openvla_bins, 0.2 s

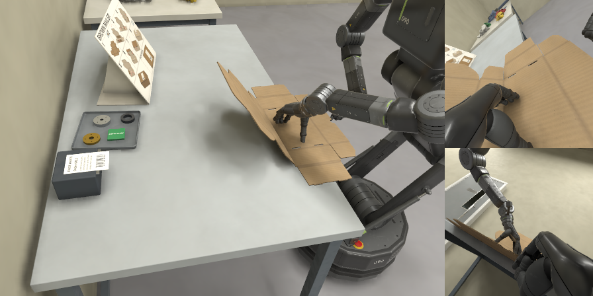R 413 -114 1346, -74 63 -22, -25 -57 -79, 0, tips 21 45 80, 17 48 125, 6 43 75, -10 40 66, -23 38 60. L 244 -66 1225, -6 74 67, 44 62 -65, 96, tips 15 11 123, 21 -102 126, 5 -103 125, -12 -104 122, -28 -102 104. Base. Camera 1551, 4 -76 -65

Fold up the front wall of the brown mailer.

117 133 123 128 128 128 0 128 128 128 128 128 128 128 128 128 128 128 128 128 128 128 128 128 128 128 128 128 255 128 128 128 128 128 129 127 127 128 128 128 128 128 128 128 128 128 128
